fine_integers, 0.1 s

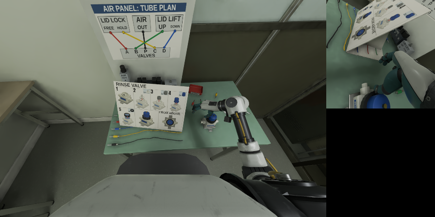R 426 -240 931, 3 15 -99, 48 86 14, 67, tips 8 11 124, 24 93 126, 6 94 125, -10 40 66, -21 39 59. Base. Camera 67 -1 1533, 56 0 -83, 0 -100 0
42573,-24050,93064,-7818,-30238,-2373,6721,805,1118,12416,2391,9305,12556,618,9372,12545,-1013,4039,6586,-2123,3936,5921,0,0,0

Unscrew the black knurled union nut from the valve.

40267,-27511,92933,-8098,-30145,-2311,7857,1853,-72,12403,2386,9343,12548,613,9452,12534,-1012,4059,6586,-2167,3907,5922,-47,30,-9
